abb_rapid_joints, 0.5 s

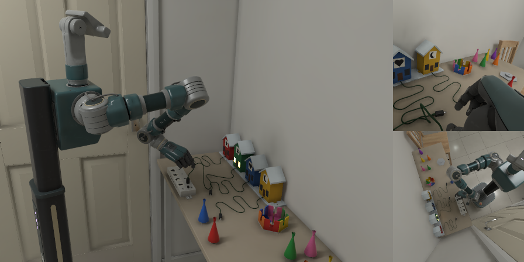R joints 101 13 -136 124 -121 104 20, 451 -124 127, 50 -11 -86, 21 -95 25, 13, tips 15 27 124, 15 67 126, 7 43 74, -10 40 66, -22 39 60. Torso joints 709. Base. Camera -304 -1276 829, 53 77 -37, 83 -56 3
MoveAbsJ [101.2,13.2,-136.4,124.2,-121.3,104.5,20.5], vmax, fine, tool0;
g_MoveTo 12.7;
Set_thumb [15.1,27.3,124.3];
Set_index [15.1,66.9,125.6];
Set_middle [6.5,43.2,73.9];
Set_ring [-10.0,39.9,65.6];
Set_little [-21.5,38.7,59.9];
Set_torso [709.4];
Set_base [0.0,0.0,0.0];

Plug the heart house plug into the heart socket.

MoveAbsJ [110.2,19.9,-136.6,119.9,-115.0,94.3,-12.3], vmax, fine, tool0;
g_MoveTo 12.1;
Set_thumb [15.0,27.5,124.3];
Set_index [15.1,66.8,125.3];
Set_middle [6.5,43.3,74.1];
Set_ring [-10.1,39.9,65.5];
Set_little [-21.3,38.7,59.9];
Set_base [-0.2,-0.2,0.0];
